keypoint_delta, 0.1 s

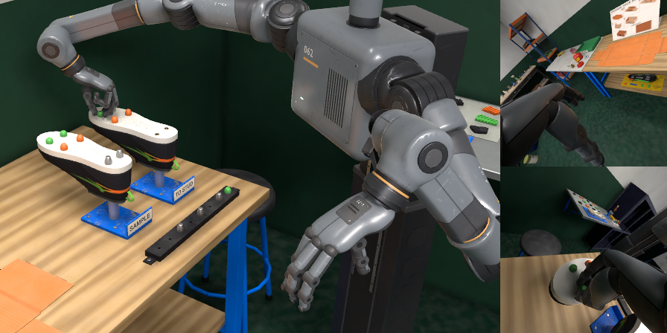R -366 783 1664, -1 100 0, 98 1 17, 8, tips 17 33 124, 24 56 125, 6 60 124, -14 42 57. L 140 596 752, 0 100 0, 89 0 45, 96, tips 17 13 122, 29 -106 123, 6 -107 125, -18 -107 121. Base. Camera 978, 2 49 87, 100 -5 0

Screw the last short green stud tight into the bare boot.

R503501499510500511491500488t501513496i499494498m500495498r500500500 L501500500 B500500500
